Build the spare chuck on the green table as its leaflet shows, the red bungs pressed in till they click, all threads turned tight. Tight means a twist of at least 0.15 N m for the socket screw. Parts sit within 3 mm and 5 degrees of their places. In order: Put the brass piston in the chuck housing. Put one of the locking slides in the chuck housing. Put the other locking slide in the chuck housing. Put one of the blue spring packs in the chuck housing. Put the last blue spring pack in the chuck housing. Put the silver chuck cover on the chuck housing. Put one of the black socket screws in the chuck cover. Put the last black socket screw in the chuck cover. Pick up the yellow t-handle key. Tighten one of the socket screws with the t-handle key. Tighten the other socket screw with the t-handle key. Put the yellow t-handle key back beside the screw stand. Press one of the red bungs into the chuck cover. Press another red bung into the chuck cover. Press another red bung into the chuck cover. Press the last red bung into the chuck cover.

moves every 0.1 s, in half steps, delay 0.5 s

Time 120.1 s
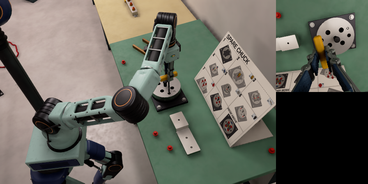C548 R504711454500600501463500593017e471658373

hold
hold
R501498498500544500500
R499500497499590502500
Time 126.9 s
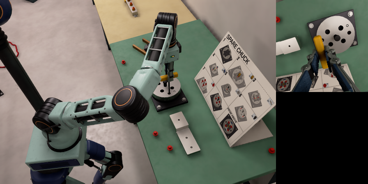C548 R504711454500600500472500596017e471658373

R500504500
R500508500
R500508500
R500506500
hold
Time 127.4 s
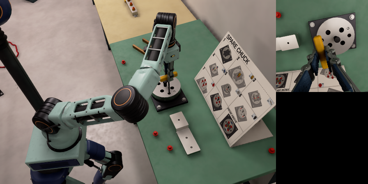C548 R504711454500600500462500593017e471658373

hold
hold
R501500498499544502500
R501500498499588502500
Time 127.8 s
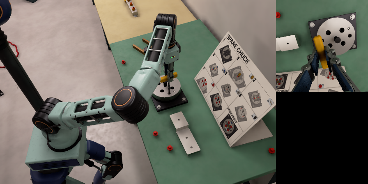C548 R504713454500600500462500593017e471658373

R499498497500604500500
R499498497500604500500
R499498497500604500500
R498498499500604500500
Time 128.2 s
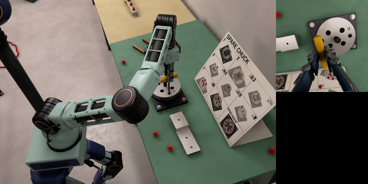C548 R504713454500600500467500594017e471658373

R498498499500606500500
R497498501500604500500
R497498501500606500500e481470506
R497498501500604500500
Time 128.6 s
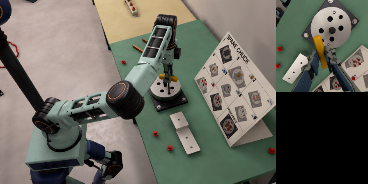C548 R504713454500600500534500594017e468652373

R497498501500606500500
R499498504500604500500
R499498504500604500500
R499498504500606500500
